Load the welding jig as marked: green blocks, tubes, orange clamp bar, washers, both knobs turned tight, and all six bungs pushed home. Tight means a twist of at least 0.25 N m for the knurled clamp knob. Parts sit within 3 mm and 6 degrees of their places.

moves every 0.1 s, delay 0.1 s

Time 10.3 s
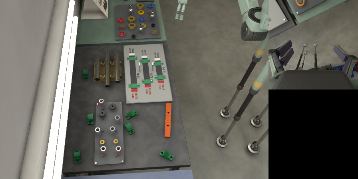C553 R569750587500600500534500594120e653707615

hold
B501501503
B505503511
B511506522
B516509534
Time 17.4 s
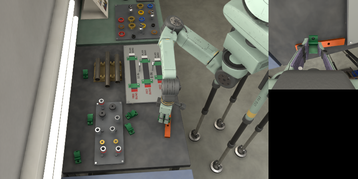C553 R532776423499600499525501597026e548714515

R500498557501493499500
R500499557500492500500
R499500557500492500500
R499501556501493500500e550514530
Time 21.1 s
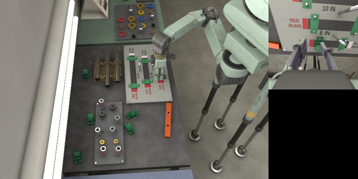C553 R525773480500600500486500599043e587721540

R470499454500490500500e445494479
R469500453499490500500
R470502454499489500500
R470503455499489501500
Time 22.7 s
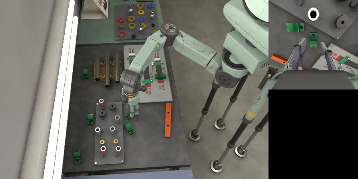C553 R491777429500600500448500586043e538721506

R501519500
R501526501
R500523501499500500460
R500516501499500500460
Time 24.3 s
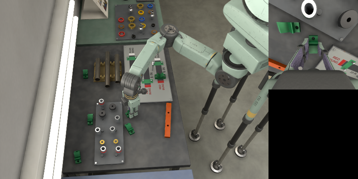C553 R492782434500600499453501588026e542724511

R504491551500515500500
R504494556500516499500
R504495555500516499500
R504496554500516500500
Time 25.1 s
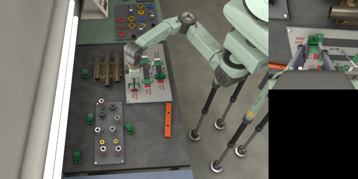C553 R495778473500600498491502600026e565723531

R500501504
hold
hold
R500504500
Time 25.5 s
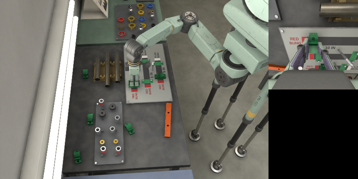C553 R495779476500600499495501600026e566723532

R500508500500499499500
R500512500
R499512500
R500510500
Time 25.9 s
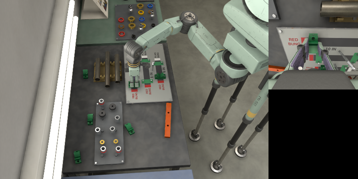C553 R495782476501600499494501600026e566725532

R500506500
R500503500
hold
hold
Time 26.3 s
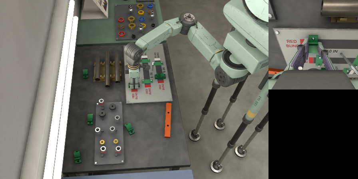C553 R495784476500600499494501600026e566726532

R500501500500500499517
R500500500
R500499500
R500496500
R500491500
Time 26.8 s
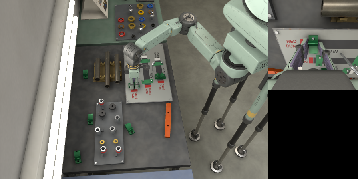C553 R495784476501600499494501600040e566726532

R499486499
R494479494500500501500
R487477487500500502506
R475480476500500502500
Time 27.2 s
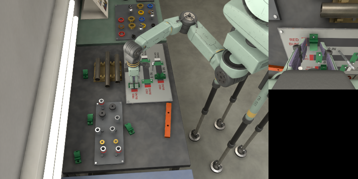C553 R493777475500600499494501600043e563722530

R465487467500500503500
R459493461500500504500
R458495460500500504500
R459495460500500504500
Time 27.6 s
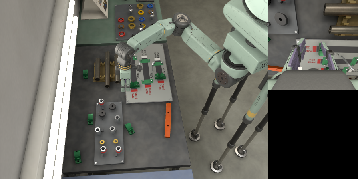C553 R481773463497600499494501600049e552720521

R459495460500500505500
R458496460500500505500
R458496461500500505500
R458497459500500505500
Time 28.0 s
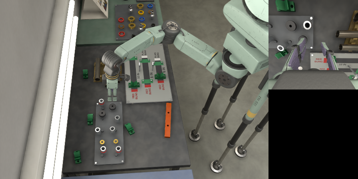C553 R462770445492600499494500600049e535719500

R459500460500500505500
R460508462500500505500
R463515465500500505500
R472518474500500504500
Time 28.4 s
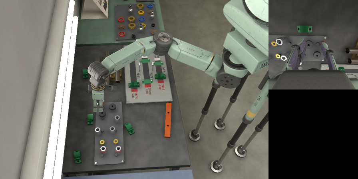C553 R446771429486599499494500600049e526722480

R481515483
R490509492
R496504498500500502500
hold
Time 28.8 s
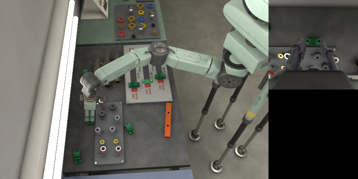C553 R439776422484599499494500600049e524724474

R500500501
R500501500
R500507500
R499514501
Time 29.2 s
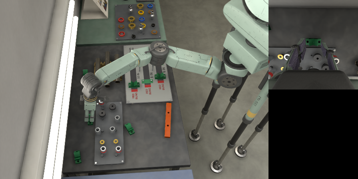C553 R439777422483598499494500600049e524724474

R499517501
R499516501499500500460
R500511500499500501460
R500506500500501501460
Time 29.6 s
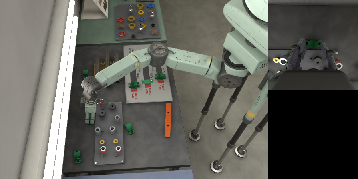C553 R439783423483598499494500600048e524727475

R500502500500500500460
R500500500500500500464
hold
hold
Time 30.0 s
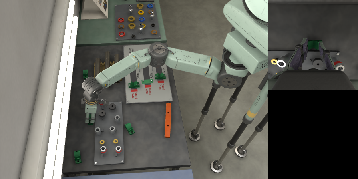C553 R439784423482598498494500600034e524728476

hold
hold
R501493502500501500500
R503485505500503499500
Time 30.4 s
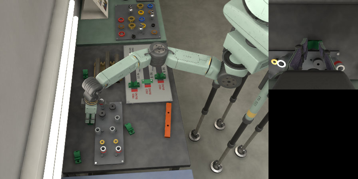C553 R439783423482598499494500600034e524727476

R509470513500509499500
R515461521499514498500
R521461529499517498500
R526469536499519498500
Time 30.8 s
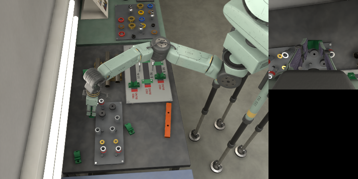C553 R444770431484599501511501599034e527720483

R531480542499519498500
R534488547500520498500
R535493548500519498500
R536494548500520498500
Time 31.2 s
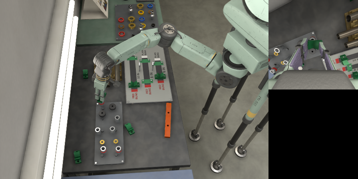C553 R456764446485599504535502594034e534715497

R536494548500519498500
R535494548500519498500
R535494549500520498500
R535493549500520498500
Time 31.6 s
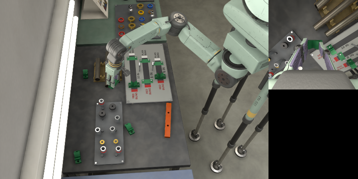C553 R470762466488599507559501581034e548712513

R536493549500520499500
R536494549501519499500
R535494548501519499500
R535494549501520499500
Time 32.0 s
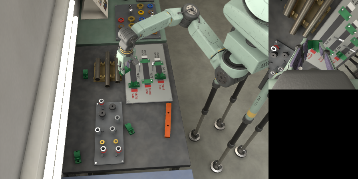C553 R486759488492599511581500559034e568708528

R535496548501519500500
R535499547501519500500
R533507545501519500500
R531516542502519500500
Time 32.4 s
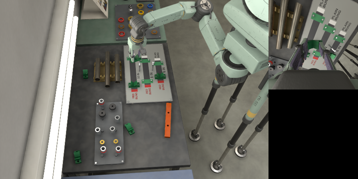C553 R499758505494599513592500538034e582707534

R527530538502519500500
R523538531502518501500
R517536523501515501500
R511525515501511501500
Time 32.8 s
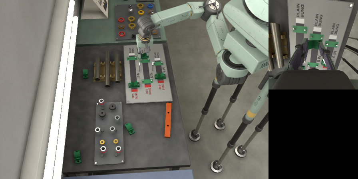C553 R509770520497598517599501513034e595710539

R505512508
hold
R500500500
hold
R500500500
R500504500500500499500
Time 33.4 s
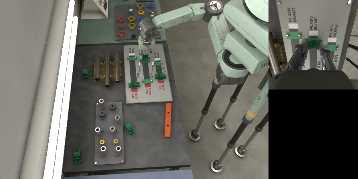C553 R511775523498598518600501506034e599713540

R500509500501501499500
R500512499
R500512499
R500509499
